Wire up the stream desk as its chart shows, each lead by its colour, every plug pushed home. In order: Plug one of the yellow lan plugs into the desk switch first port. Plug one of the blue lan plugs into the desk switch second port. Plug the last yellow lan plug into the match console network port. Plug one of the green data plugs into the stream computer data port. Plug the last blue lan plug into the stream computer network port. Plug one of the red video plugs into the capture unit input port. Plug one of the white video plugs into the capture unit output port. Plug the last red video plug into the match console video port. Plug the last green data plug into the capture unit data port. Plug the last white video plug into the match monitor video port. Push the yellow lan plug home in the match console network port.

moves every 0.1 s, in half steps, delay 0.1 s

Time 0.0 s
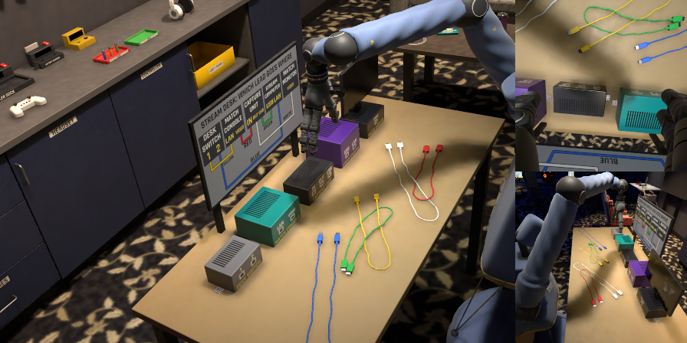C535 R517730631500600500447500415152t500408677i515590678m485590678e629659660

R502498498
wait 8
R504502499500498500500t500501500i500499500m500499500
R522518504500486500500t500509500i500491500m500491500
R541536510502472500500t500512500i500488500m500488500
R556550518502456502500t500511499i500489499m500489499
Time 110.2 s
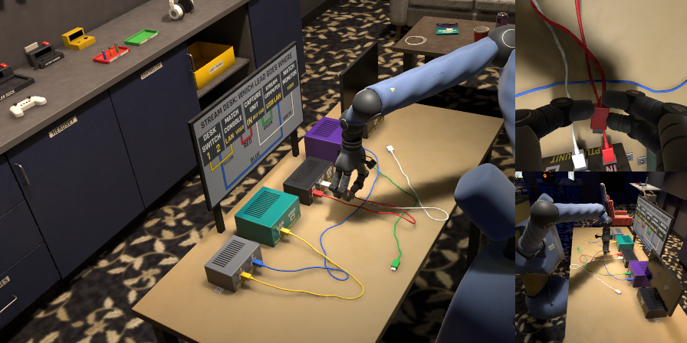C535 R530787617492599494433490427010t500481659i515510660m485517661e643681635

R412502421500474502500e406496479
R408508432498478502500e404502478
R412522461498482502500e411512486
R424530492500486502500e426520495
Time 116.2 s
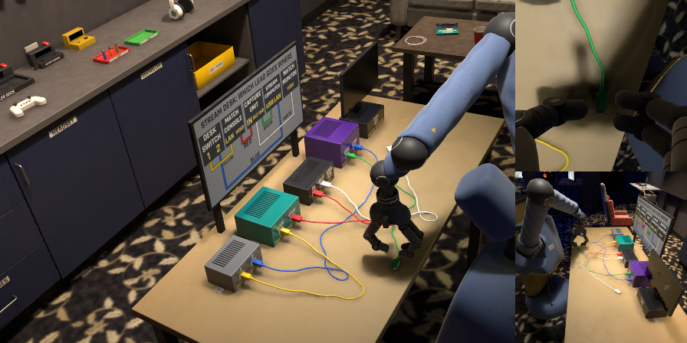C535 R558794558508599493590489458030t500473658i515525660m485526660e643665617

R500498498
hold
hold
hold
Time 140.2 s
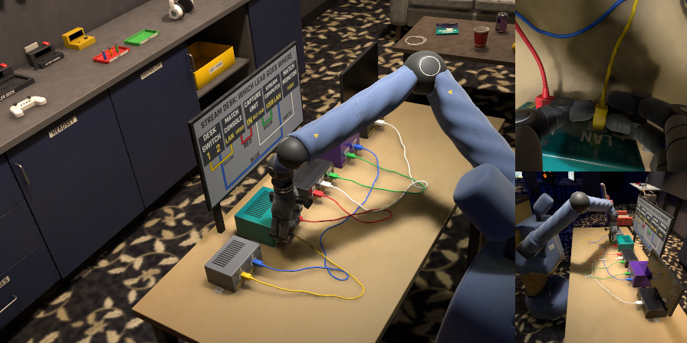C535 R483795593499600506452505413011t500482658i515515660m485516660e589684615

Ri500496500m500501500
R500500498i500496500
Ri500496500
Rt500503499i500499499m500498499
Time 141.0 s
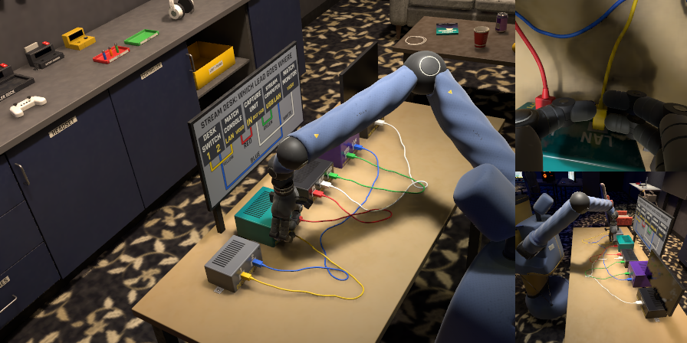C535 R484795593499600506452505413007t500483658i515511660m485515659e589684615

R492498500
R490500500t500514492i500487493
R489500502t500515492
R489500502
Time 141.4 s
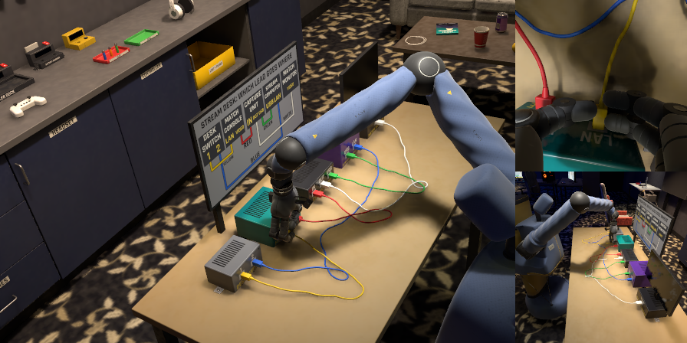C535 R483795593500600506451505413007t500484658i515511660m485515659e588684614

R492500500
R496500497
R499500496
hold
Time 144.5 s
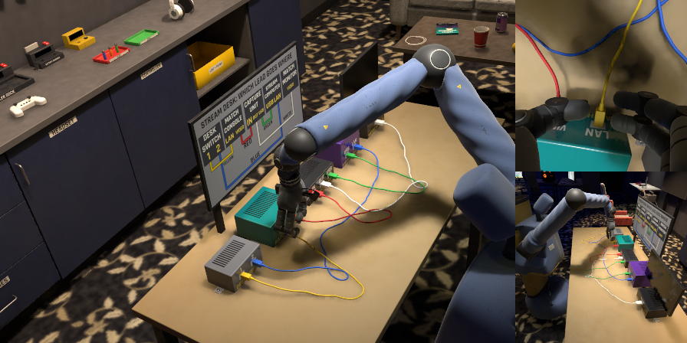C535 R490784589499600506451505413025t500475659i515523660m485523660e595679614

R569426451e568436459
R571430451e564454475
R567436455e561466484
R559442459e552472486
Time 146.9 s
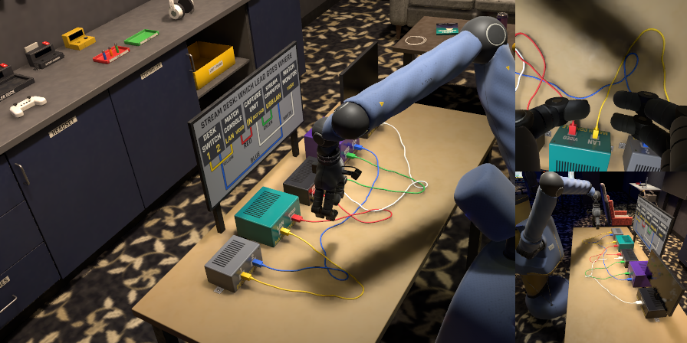C535 R517757571500600506451506413025t500475659i515523660m485523660e622660603

done
